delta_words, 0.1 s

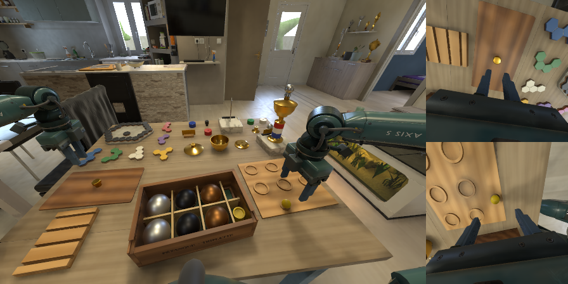R 242 357 287, -1 100 0, 21 0 -98, 77. L -464 333 384, -1 100 0, -10 0 100, 26. Base. Camera 487, 0 57 82, 100 0 0

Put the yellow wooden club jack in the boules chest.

R right 10 down 14 away 2 ccw 1 L left 1 down 1 B500500500
